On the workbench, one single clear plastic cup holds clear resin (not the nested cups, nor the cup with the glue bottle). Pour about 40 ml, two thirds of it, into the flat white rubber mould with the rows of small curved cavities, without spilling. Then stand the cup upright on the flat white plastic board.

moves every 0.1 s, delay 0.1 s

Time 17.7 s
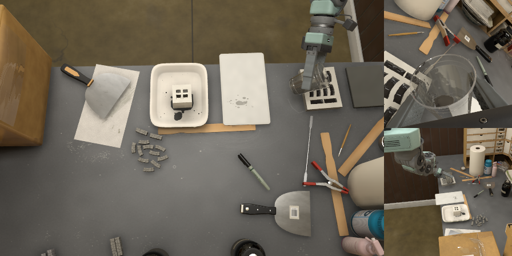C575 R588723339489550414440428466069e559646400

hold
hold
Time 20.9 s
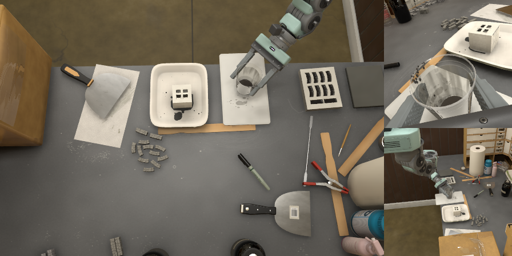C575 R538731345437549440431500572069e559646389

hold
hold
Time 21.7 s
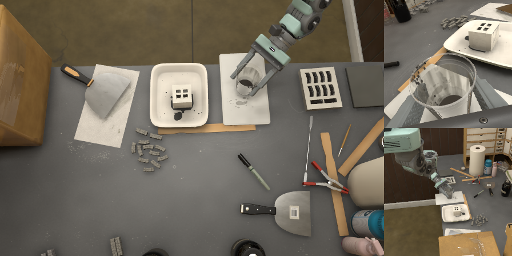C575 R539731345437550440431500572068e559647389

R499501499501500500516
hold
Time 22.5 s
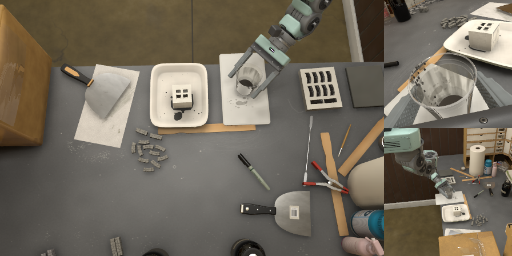C575 R539732345437550440431500572089e559647389

R513492513e511493515
R520485521e519486525
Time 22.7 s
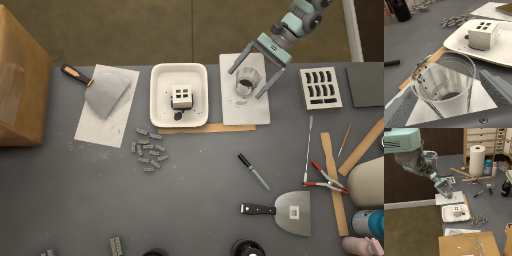C575 R540731346437550440431500572107e559647390

R528475526e521478530
R528468528e521474531
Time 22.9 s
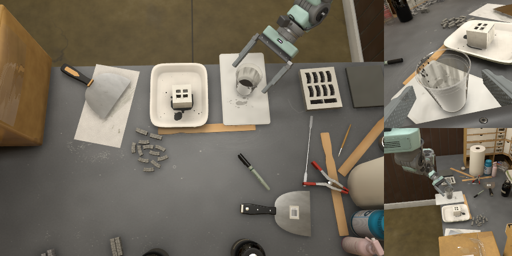C575 R545727351438550440431500572110e563644395

R526465526e519473529
R524465524e516472528
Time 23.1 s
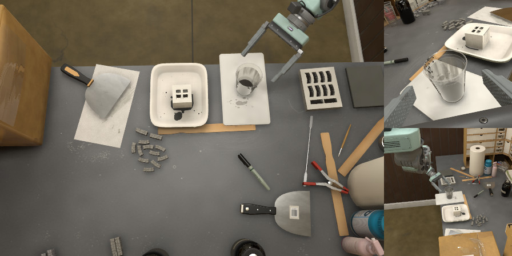C575 R551720357438550440431500572110e567638401

R519471518e511478522
R512480513e507487514
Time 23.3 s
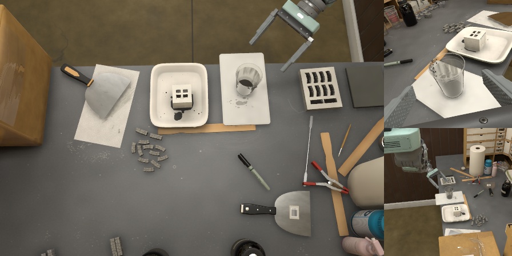C575 R557711362438550440431500572110e572629409

R507489506e503494508
R503496503
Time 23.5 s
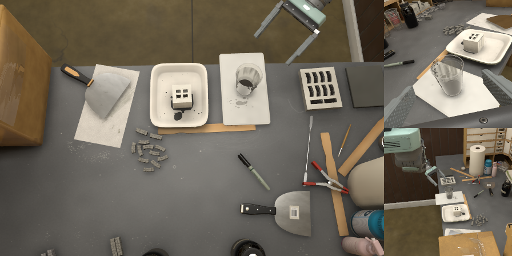C575 R559709364437550440431500572110e573627411

hold
hold
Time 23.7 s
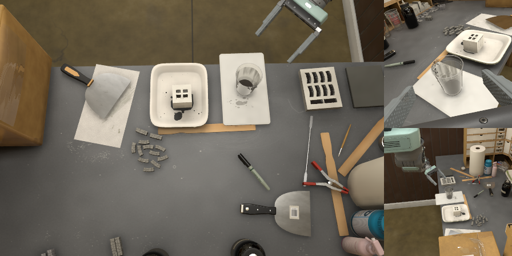C575 R559708364437550440431500572110e573627411

hold
hold
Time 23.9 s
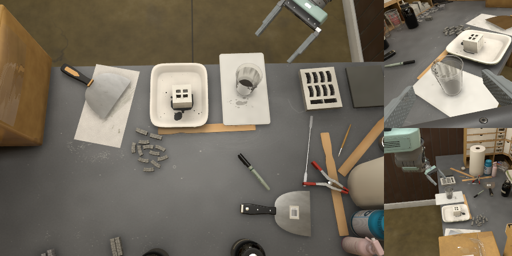C575 R559709364437550440431500572110e573628411

hold
hold
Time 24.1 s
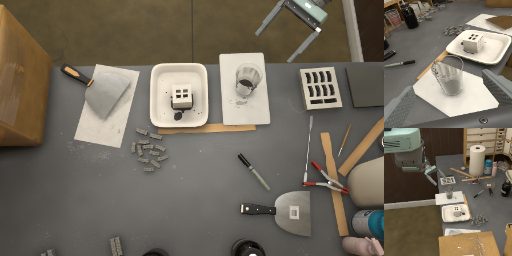C575 R559709364437550440431500572110e573628411

hold
hold
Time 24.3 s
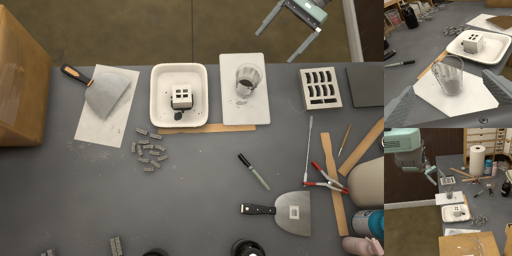C575 R559709364437550440431500572110e573628411

hold
hold
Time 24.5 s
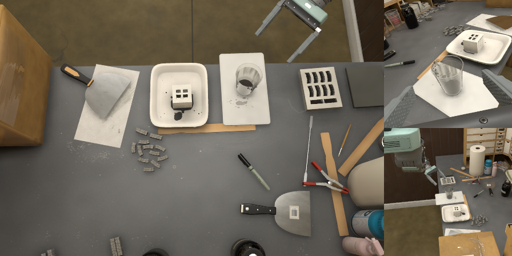C575 R559709364437550440431500572110e573628411

hold
hold
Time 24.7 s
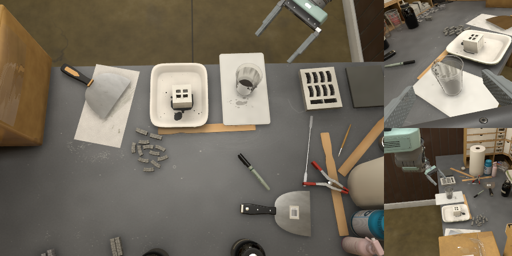C575 R559708364437550440431500572110e573628411

hold
hold
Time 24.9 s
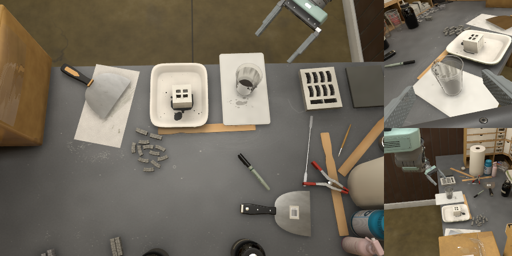C575 R559709364437550440431500572110e573628411

done
